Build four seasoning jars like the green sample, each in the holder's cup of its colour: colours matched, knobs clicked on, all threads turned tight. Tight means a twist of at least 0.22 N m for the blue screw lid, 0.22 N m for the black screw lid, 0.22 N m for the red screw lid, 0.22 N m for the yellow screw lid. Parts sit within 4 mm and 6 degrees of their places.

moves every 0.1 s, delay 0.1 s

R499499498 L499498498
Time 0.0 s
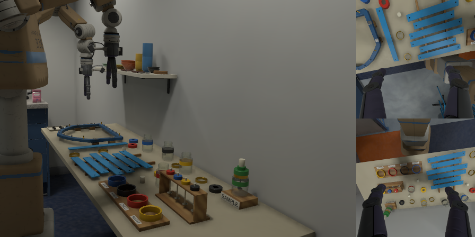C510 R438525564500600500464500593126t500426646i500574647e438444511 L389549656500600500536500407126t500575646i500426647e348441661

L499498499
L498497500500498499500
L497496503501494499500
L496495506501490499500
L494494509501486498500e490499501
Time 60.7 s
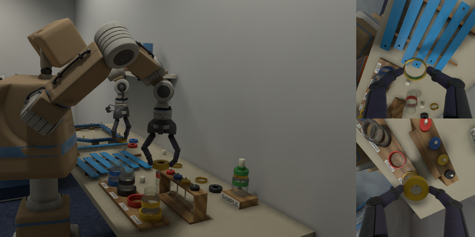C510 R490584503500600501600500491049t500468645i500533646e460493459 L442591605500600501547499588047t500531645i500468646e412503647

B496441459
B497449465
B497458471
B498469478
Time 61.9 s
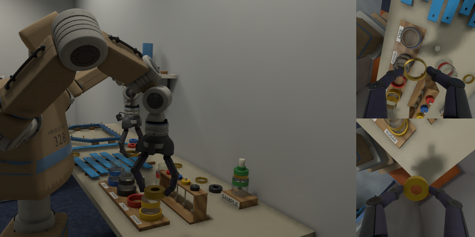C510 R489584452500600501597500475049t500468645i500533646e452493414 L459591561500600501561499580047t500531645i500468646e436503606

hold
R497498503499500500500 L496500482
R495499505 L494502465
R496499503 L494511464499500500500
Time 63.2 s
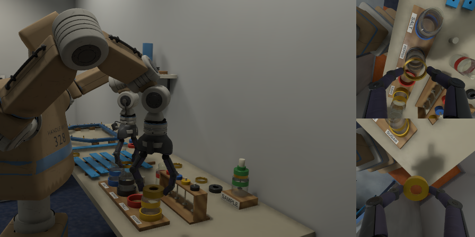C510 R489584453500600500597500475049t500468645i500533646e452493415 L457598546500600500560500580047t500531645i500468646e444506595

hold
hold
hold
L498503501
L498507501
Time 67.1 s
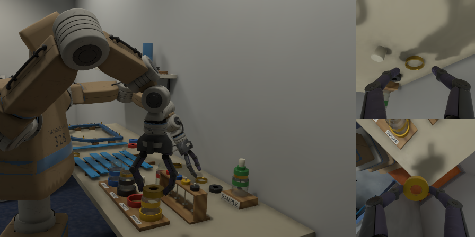C510 R488584454500600500597500475049t500468645i500533646e452493415 L525621596550586487525500597069t500543646i500457646e441537619

hold
hold
hold
L500499499
L500498498
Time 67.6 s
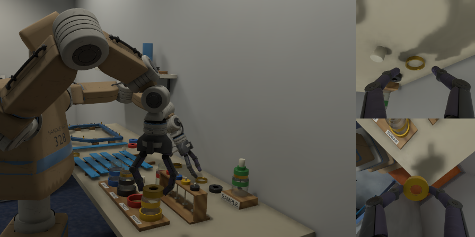C510 R488584454500600500597500475049t500468645i500533646e452493415 L526621595550585487525500597069t500543646i500457646e441538619

hold
hold
hold
L503506498
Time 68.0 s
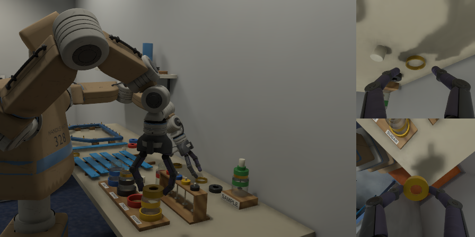C510 R488584454500600500597500475049t500468645i500533646e452493415 L526621595551585487525500597069t500543646i500457646e441538618

L507513497
L508515497
L507513497
L503507498
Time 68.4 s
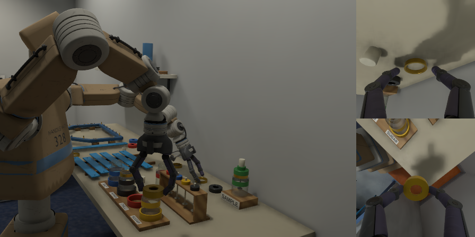C510 R488584454500600500597500475049t500468645i500533646e452493415 L529627594550585487525500597069t500543646i500457646e444541615

hold
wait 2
Lt500488500i500512500
hold
Lt500488500i500512500
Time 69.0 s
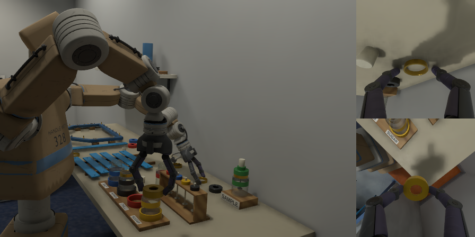C510 R488584454500600500597500475049t500468645i500533646e452493415 L530628594551585486525500597069t500543646i500458646e445543614

Lt500496500i500506500
Lt500488497i500518496
Lt500479494i500531490
L498491500t500476493i500535488e503493497
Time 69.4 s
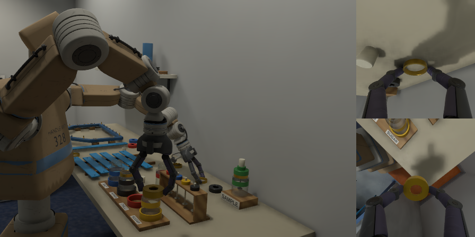C510 R488584454500600500597500475049t500468645i500533646e452493415 L530628594551585487525500597049t500533646i500467646e445543614

L498475499500501500500t500475492i500536487
L497459493500503500500
L495453485500504501500
L494456473501505501500
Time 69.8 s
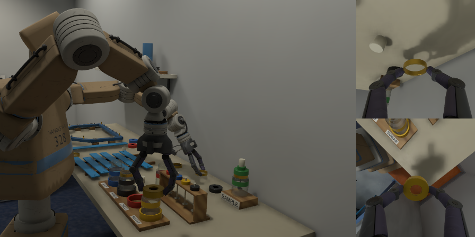C510 R488584454500600500597500475049t500468645i500533646e452493415 L530616592550585485528500596047t500531645i500468646e444536615

L493463463501505501500
L492470455500505500500
L491476451500505500500e507484480
L488482450500505501500e507485478
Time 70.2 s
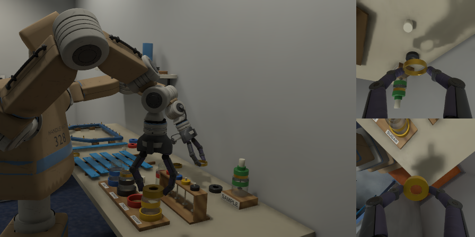C510 R488584454500600500597500475049t500468645i500533646e452493415 L528602576549585482535500594047t500531645i500468646e444527612

L485484450500505501500
L482485451500505500500
L478486453500505500500
L475486453499505500500
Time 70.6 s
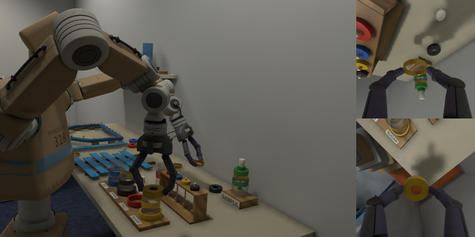C510 R488584454500600500597500475049t500468645i500533646e452493415 L522596555547586479541499591047t500531645i500468646e447521603

L473487455499504500500
L470487457500504500500
L469488459500504500500e501487479
L467488460500504501500
